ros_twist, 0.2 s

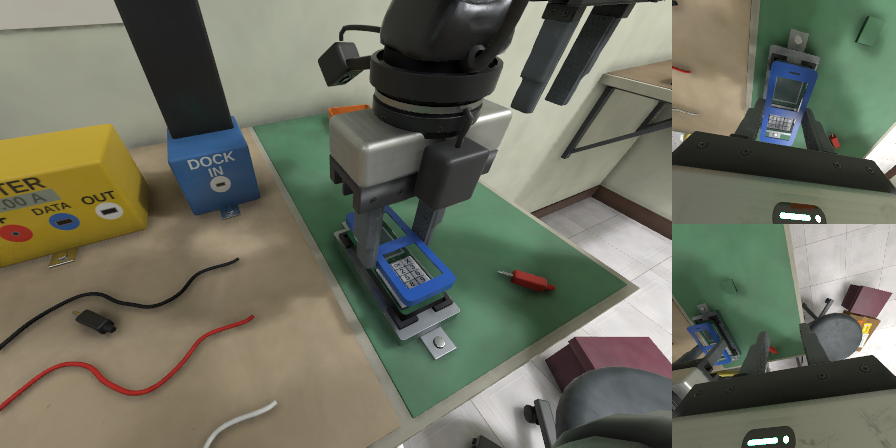R 342 -300 147, 0 1 -100, 17 -99 -1, 43. L 269 -119 54, -1 -1 -100, 17 -99 1, 51. Base. Head -15 44. Camera 119 -21 242, 69 -18 -70, -26 -97 0

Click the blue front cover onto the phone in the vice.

right_twist: {linear: {x: 0.000, y: 0.000, z: 0.000}, angular: {x: 0.00, y: 0.00, z: 0.00}}
right_gripper: {position: 0.043}
left_twist: {linear: {x: 0.008, y: 0.012, z: -0.034}, angular: {x: -0.14, y: 0.03, z: 0.00}}
left_gripper: {position: 0.036}
cmd_vel: {linear: {x: 0.000, y: 0.000}, angular: {z: 0.00}}
head: {pan: 0.00, tilt: 0.00}
